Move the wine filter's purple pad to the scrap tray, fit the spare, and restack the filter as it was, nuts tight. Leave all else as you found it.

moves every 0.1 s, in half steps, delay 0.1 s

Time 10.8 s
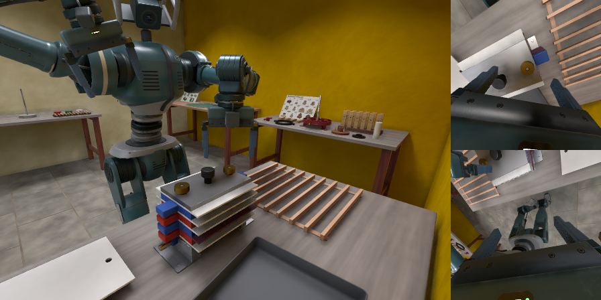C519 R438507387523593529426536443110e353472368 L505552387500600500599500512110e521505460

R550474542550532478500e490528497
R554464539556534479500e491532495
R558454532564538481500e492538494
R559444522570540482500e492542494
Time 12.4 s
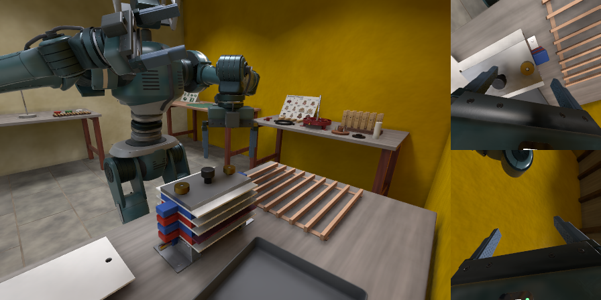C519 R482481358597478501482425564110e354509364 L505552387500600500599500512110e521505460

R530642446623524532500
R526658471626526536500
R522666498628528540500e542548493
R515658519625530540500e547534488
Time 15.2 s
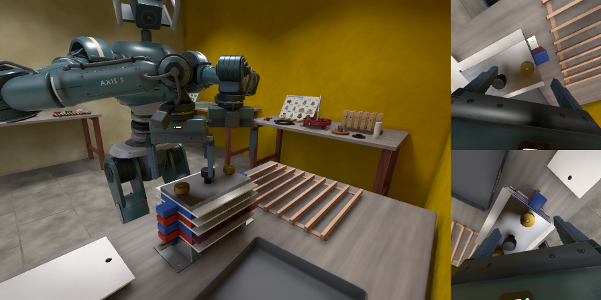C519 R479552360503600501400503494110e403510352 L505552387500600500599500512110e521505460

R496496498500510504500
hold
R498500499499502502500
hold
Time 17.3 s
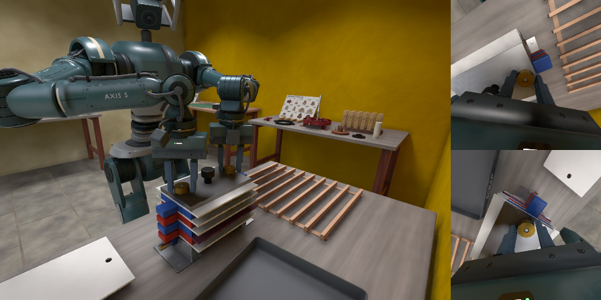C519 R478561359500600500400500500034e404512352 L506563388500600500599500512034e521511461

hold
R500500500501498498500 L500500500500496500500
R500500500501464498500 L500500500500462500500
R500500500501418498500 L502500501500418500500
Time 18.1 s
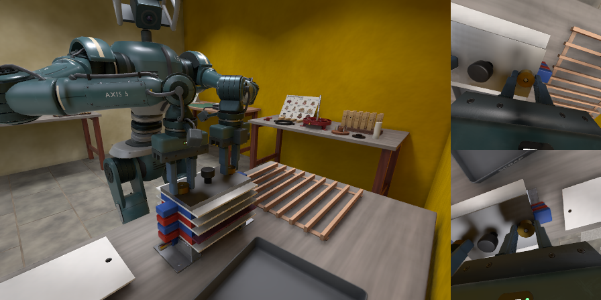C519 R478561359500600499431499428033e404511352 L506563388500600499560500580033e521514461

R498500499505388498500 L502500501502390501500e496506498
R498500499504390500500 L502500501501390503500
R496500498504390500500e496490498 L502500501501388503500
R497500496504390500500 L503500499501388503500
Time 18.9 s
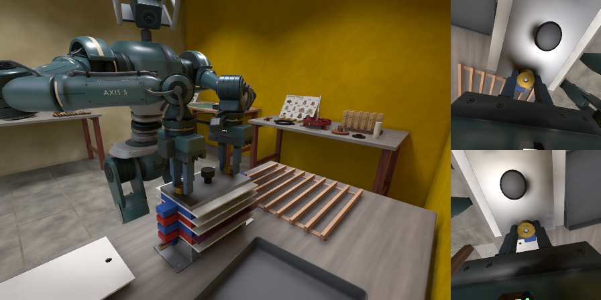C519 R478561360501600499579498439033e403509352 L506563388501600499414501551033e518519461

R498500495504388502500 L503500499503390504500
R499500493504390502500 L503500499500390504500
R501500494502390501500 L503500499500388504500
R501500494502390501500 L503500499500388504500
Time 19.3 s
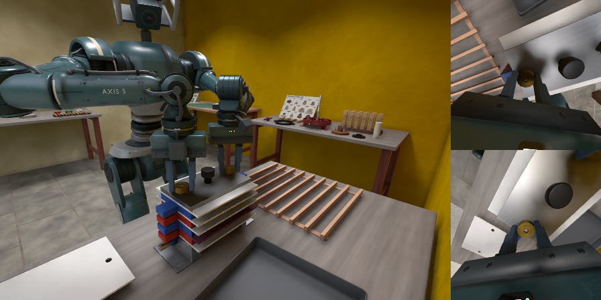C519 R478560360501600500598499518033e403508352 L506563388502600500404502471033e516522461

R501500494502390501500e503490499 L503500499500388504500e499504502
R503500495500390500500 L503500499500388504500
R503500495501390498500 L503500499500388504500e501502503
R503500495501392498500 L503500499498392504500e505498503
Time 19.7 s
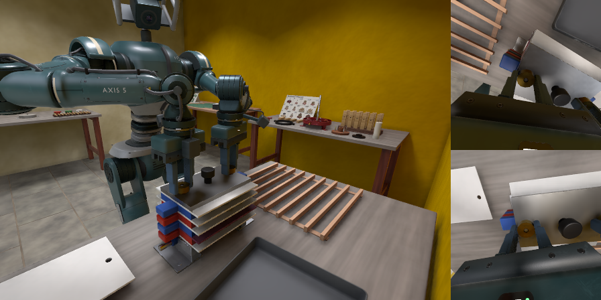C519 R478560359500600500553500585033e403507351 L506563388501600501458501409033e515524460

R505500496503426499500 L503500499498426504500
R505500496503470499500 L503500499498470504500
hold
hold
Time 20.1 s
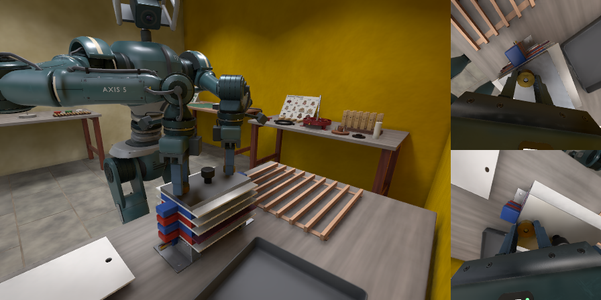C519 R478560359500600499512501599033e403506351 L506563388500600501500501400033e515524460

R501500498500500500500
hold
hold
hold
R500500500500500500500
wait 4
R503500499501550498510 L503500499497546501510
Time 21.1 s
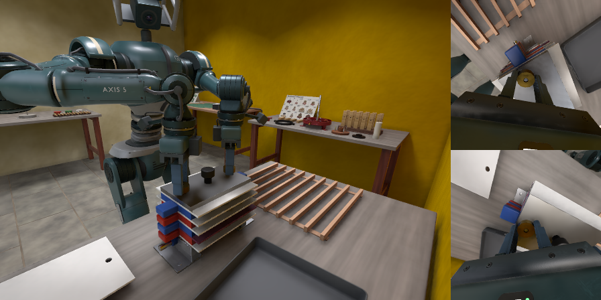C519 R478560359500600499511501599033e403506351 L506563388500600501500501400033e515524460

R504500497500596500509 L502500501497594501509
R504500497500612500500 L500500500497612501500
R502500501500612500500 L500500500497612501500
R500500500497610501500e500500500 L500500500498610499500
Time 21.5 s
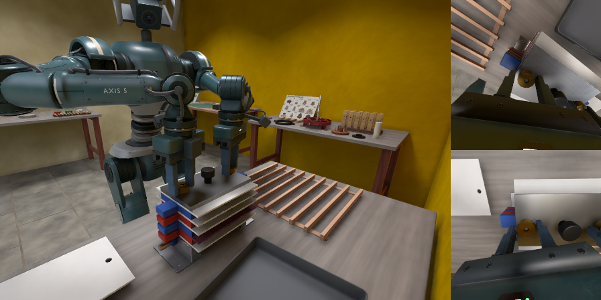C519 R478560359500600500562500578042e403507352 L506563388500600500448500415042e516522461

R500500500497610501500 L500498500498610499500
R502500501499612502500 L498498499500612500500e510480503
R500500500499612502500 L498500499500612500500
R500500500497610501500 L500500500498610499500
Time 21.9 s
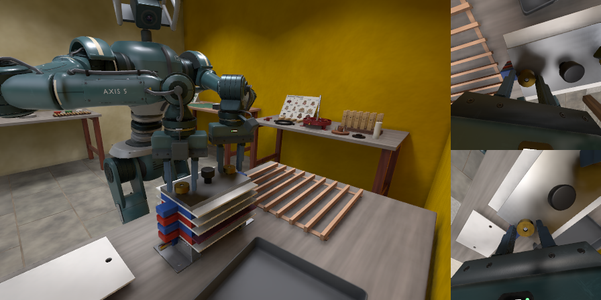C519 R478560359500600500600500506042e404508352 L506563388500600500402500481042e518519461

R499500502497610501500e500500500 L500500500498610499500
R500500500497612501500 L500500500498612499500
R498500499500612500500 L500500500500612500500
R500500500500610500500 L500500500500610500500
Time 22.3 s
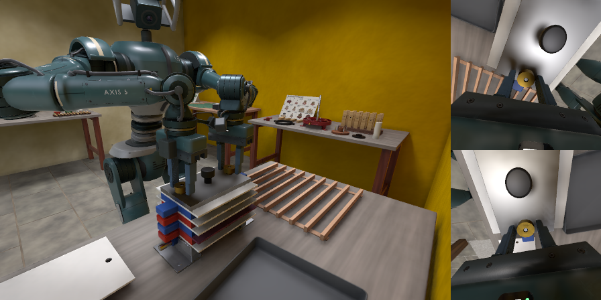C519 R478560359500600500572500430042e404509352 L506563388500600500420500560042e520516461

R500500500499610502500e500502500 L498500499498610499500e506482501
R500500500499610502500 L500500500498612499500
R500500500497612501500 L500500500500612500500
R500500500497612501500 L500500500500610500500
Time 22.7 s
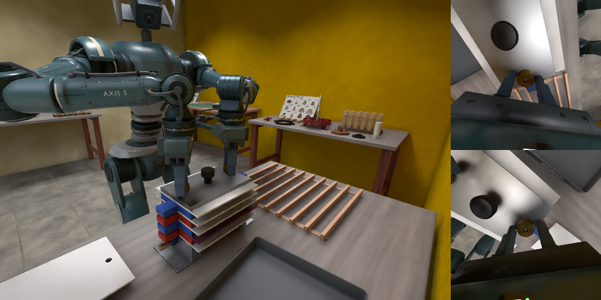C519 R478560359500600500497500400042e403510352 L506563388500600500491500600042e521513461

R500500500499610502500e500502500 L498500499498610499500
R499500502499610502500 L500500500498610499500
R500500500497612501500 L500500500498612499500
R500500500497612501500 L500500500500612500500e504484502
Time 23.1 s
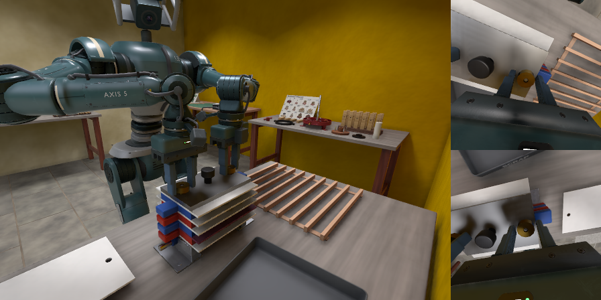C519 R478560359500600500417500444042e404512352 L506563388500600500575500566042e521511461

R500500500500596500481 L500500500500596500481
R500500500500518500500 L500498500500518500500
R500500500501434498500 L500500500500436500500
R502500501501396498500e501490498 L500500500500396500500
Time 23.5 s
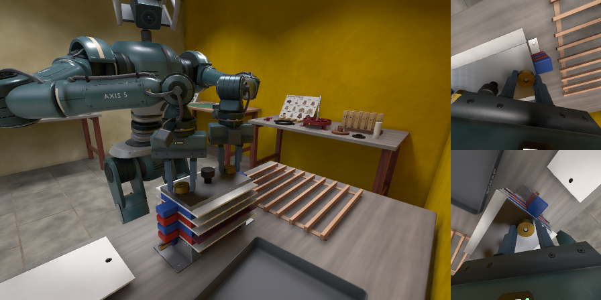C519 R478560359500600500401500485034e403512352 L506563388500600500596500528032e522509461

R499500502503390499500 L500500500500388500500
R499500502503388499500 L500500500502388501500
R499500502503388499500 L500500500502388501500
R499500502504388500500 L500500500502390501500
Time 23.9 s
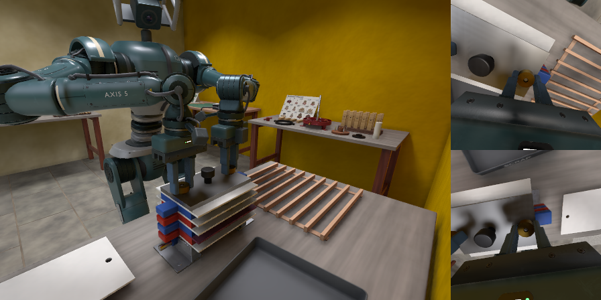C519 R478560359500600499442499418031e404511352 L506563388500600500547500588031e521512461

R499500502504388500500e498490499 L500500500501390503500e499504497
R499500502504390500500 L500500500501388503500
R499500502506390501500 L500500500501388503500
R500500500506388501500 L500500500501388503500
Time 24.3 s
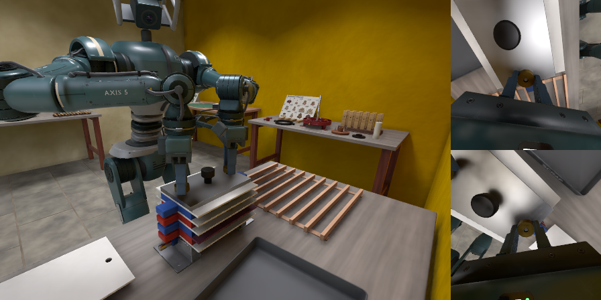C519 R478560359500600498522498402031e403509352 L506563388501600500466501594031e521513461

R500500500506388501500 L500500500501390503500
R500500500505390503500e501490498 L500500500501390503500
R500500500505390503500 L500500500500388504500
R500500500505388503500 L500500500500388504500e497510501
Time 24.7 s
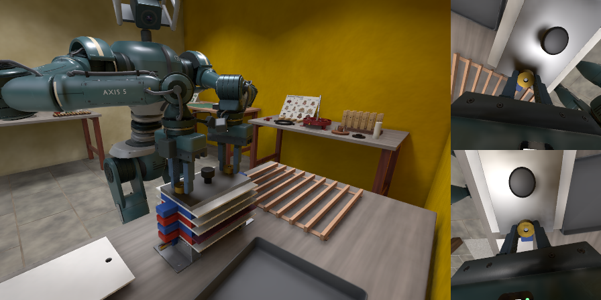C519 R478560359501600498587498451031e403508352 L506563388501600500408501538031e519516461

R500500500505388503500 L500500500500388504500
R500500500503390504500 L500500500500390504500
R500500500503390504500 L500500500498390504500
R500500500503388504500 L500500500498388504500
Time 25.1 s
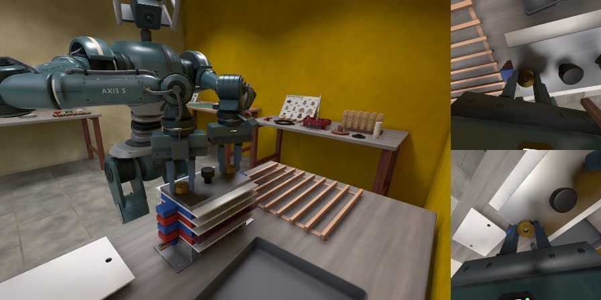C519 R478560359501600499595499531031e403508352 L506562388502600501410502457031e518519461

R500500500504388502500e503492499 L500500500498388504500
R500500500504390502500 L500500500498390504500
R500500500504396502500 L500500500498396504500e496514503
R502500501502434501500 L500500500498434504500
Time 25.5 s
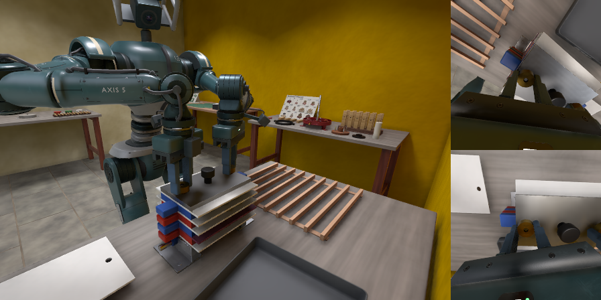C519 R478560359501600499541500591031e403507351 L506562388501600501471501404031e515523460

hold
hold
hold
R502500501501546503511 L500500500497546501511
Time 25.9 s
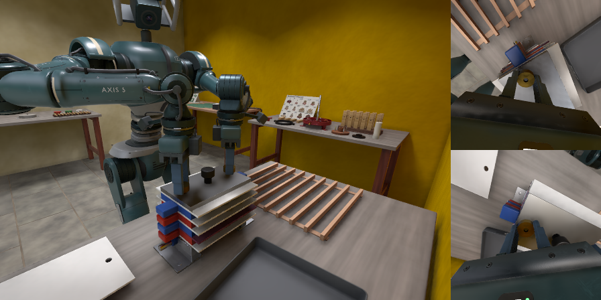C519 R478560359501600499513501599031e403506351 L506562388501600501500501400031e515523460

R502500501501592503500 L500500500497592501500
R500500500501610503500e500498500 L500500500496610503500
R498500499499612502500 L498500499499612502500
R500500500499612502500 L500498500500612500500
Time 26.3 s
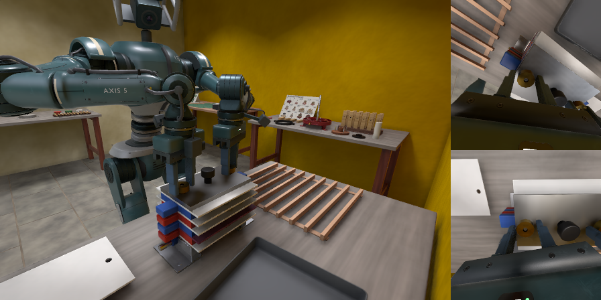C519 R478560359500600500570500571042e403507351 L506562388500600500440500420042e517521461

R500500500499610502500 L500500500498612499500
R500500500497610501500 L500500500498610499500
R500500500497610501500e500500500 L498500499500610500500
R500500500497612501500 L500500500500612500500
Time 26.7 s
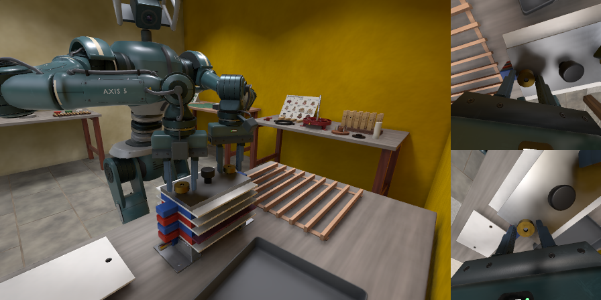C519 R478560359500600500600500496042e403508352 L506562388500600500400500491042e519518461

R500500500499612502500 L500500500500612500500e508482502
R499500502499610502500 L500500500498610499500
R498500499497610501500 L500500500498610499500
R500500500497612501500 L500500500500610500500
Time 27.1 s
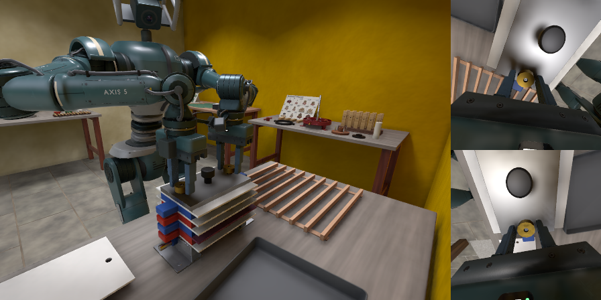C519 R478560359500600500564500424042e403509352 L506563388500600500427500568042e520515461

R500500500500612500500e500500500 L500498500500610500500
R500500500500610500500 L500500500498612499500
R500498500497610501500 L500500500498612499500
R500500500497612501500 L498500499500612500500e503484499
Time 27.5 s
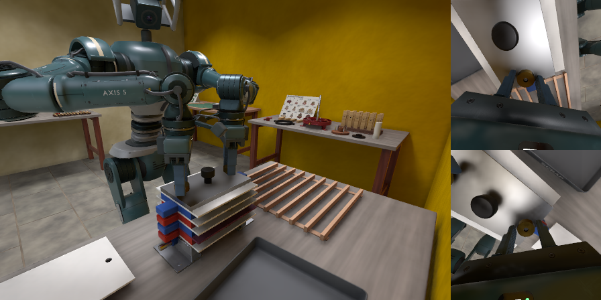C519 R478560359500600500497500400042e403510352 L506562388500600500491500600042e521513461

R500500500499612502500 L498500499500610500500
R500502500499610502500 L500500500498610499500
R500500500497610501500e500502500 L500500500498612499500
R500500500497612501500 L500500500500612500500
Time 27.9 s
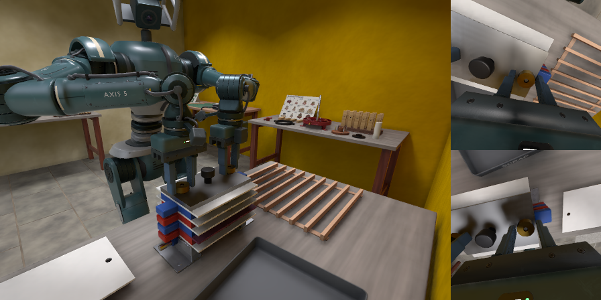C519 R478560359500600500424500435042e404512352 L506562388500600500568500574042e521511461

R500500500500596500481 L500500500500596500481
R500500500500518500500 L500500500500518500500
R500500500501436498500 L500500500500434500500e500500500
R500500500501396498500 L498500499499396502500
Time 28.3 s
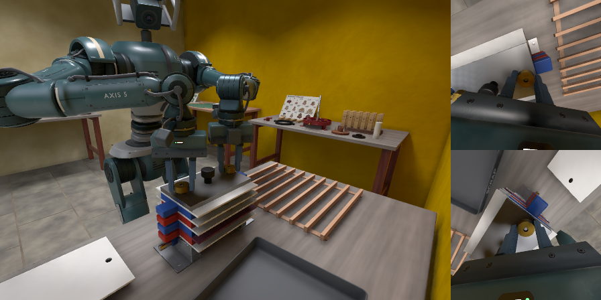C519 R478560359500600500401500484034e403512352 L506562388500600500596499528034e521510461

R500500500503388499500 L498500499501390503500
R500500500503388499500 L498500499501388503500
R500500500503388499500e495488497 L498500499499388502500
R500500500504390497500 L498500499501390503500
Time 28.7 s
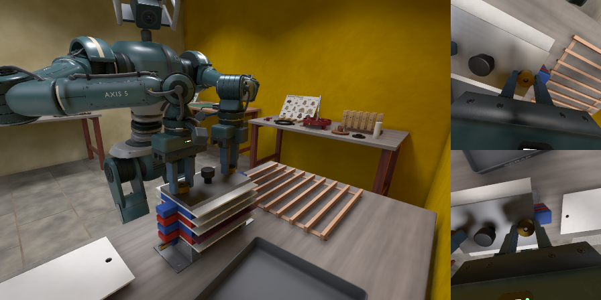C519 R478560359499600499443499418033e404511352 L506562388500600500547500588033e521511461

R500500500505390498500 L498500499501390503500e498504499
R500500500505388498500 L498500499501388503500
R499500502504388500500 L498500499501388503500
R499500502506390501500 L498500499501390503500
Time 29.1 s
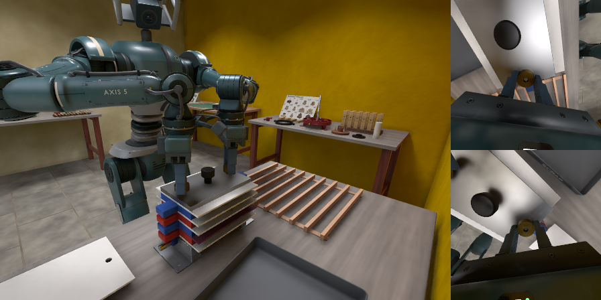C519 R478560359500600498522498403033e403509352 L506562388501600500466500594033e521513461

R499500502506390501500 L498500499501390503500
R499500502505388503500e501490498 L498500499501388503500
R499500502505388503500 L498500499501388503500
R499500502505388503500 L500500500501388503500e496510500
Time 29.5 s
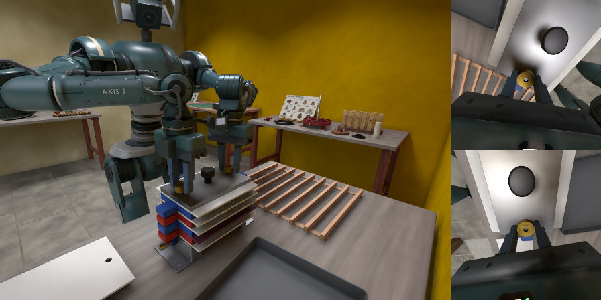C519 R478560359501600499587498451033e403508352 L506562388501600500408501538033e519516461

R499500502504388502500 L500500500501388503500
R499500502501390503500 L500500500500390504500
R499500502502390501500 L500498500500390504500
R499500502502388501500 L500498500500388504500
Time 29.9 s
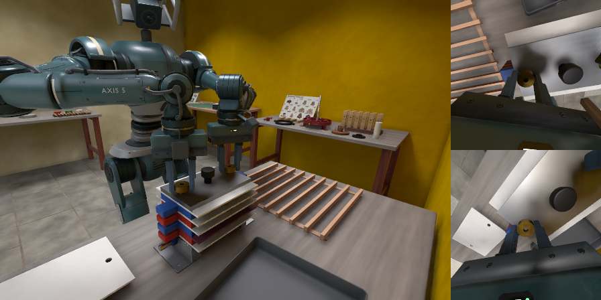C519 R478560359501600499591499541033e403507352 L506562388501600500415501448033e517520461

R499500502502388501500e503490499 L500498500498388504500e496512500
R499500502504388502500 L500498500498388504500
R499500502504396502500 L500498500499396502500
R499500502502436501500 L500500500499436502500
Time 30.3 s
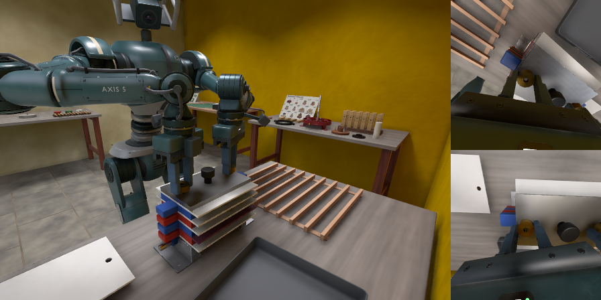C519 R478560359501600499540500592033e403506351 L506562388501600501471501404033e516522460

R499500502502478501500 L500500500499478502500
R499500502502496501500
hold
R499500502502508501510 L500500500499508502510
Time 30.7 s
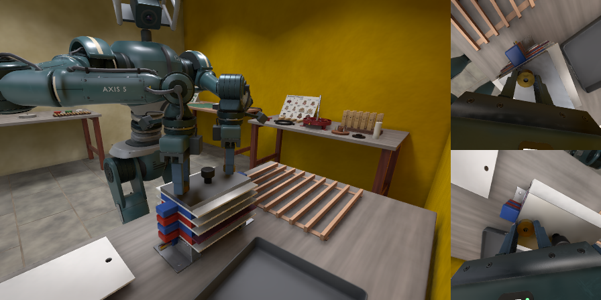C519 R478560359501600499512501599033e403506351 L506562388501600501500501400033e515523460

R499500502502546501509 L500500500499546502509
R499500502502588501500 L500500500497588501500
R500498500499608502500e500500500 L500500500497608501500
R501500498499612502500 L498500499499610502500
